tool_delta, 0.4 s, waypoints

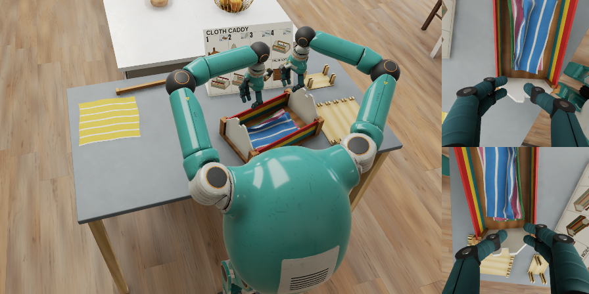R 329 1011 1168, -3 100 4, -55 -5 84, 26, tips 0 -22 146, 12 21 147, -12 21 147. L 161 1012 1065, -2 100 3, 54 3 -84, 27, tips 0 22 146, 12 -21 146, -12 -21 146. Base. Camera 2090, 4 77 64, 100 -5 0

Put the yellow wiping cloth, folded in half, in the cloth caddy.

R507505500500500502488t500506500i500494500m500494500 L492490500500500502489t500493500i500504500m500505500 B500500500
